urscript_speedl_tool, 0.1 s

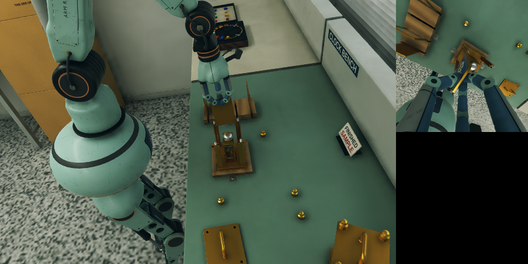R -25 540 729, 7 100 0, 0 0 -100, 0, tips 0 -9 146, 5 4 146, -5 5 146. Base. Camera 755, -11 66 74, 99 17 0

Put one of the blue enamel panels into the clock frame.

speedl(in_tool([0.016, 0.001, 0.054, 0.01, -0.20, 0.04]), a=5)
rq_move(208)
set_thumb([0.000, 0.000, 0.000])
set_index([0.000, 0.000, 0.000])
set_middle([0.000, 0.000, 0.000])
set_base([0.000, 0.000, 0.00])
